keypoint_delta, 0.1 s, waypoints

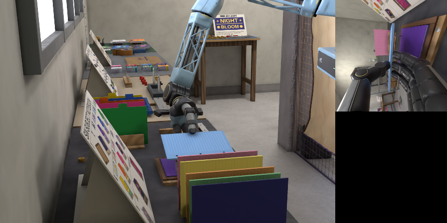R 67 426 1334, 15 24 -96, -3 97 23, 0, tips 0 -13 175, 30 10 177, 0 10 178, -30 10 177. Camera 526, -1 26 97, 100 2 0

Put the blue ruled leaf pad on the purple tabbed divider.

R496513503501491498501491497t500520490i500490496m500490496r500490496
